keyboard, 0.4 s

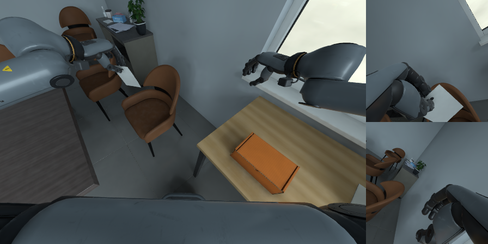R 263 289 419, -12 92 36, -34 -38 86, 30, tips 17 24 124, 26 70 124, 6 70 125, -15 70 121. L -238 257 433, 15 93 34, -37 37 -85, 0, tips 17 -39 123, 24 -53 123, 6 -50 125, -14 -43 57. Base. Head 1 55. Camera 1434, 0 82 58, 100 0 0

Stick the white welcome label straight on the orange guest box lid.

B 0 0 -14.7
